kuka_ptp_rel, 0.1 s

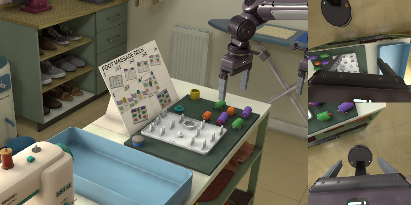R joints 145 4 -134 120 -32 31 -159, 375 -21 210, 0 0 -100, 0 -100 0, 110. L joints -7 135 1 103 -69 41 114, 418 449 319, 0 0 -100, 0 100 0, 110. Torso joints 821. Base. Camera -266 1571 897, 60 -66 -44, -72 -69 5

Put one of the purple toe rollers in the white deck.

R: PTP_REL {A1 0.02, A2 -0.03, A3 -0.01, A4 -0.13, A5 -0.04, A6 0.18, A7 -0.06}
L: PTP_REL {A1 0.02, A2 -0.01, A3 -0.04, A4 0.01, A5 -0.04, A6 0.07, A7 -0.05}
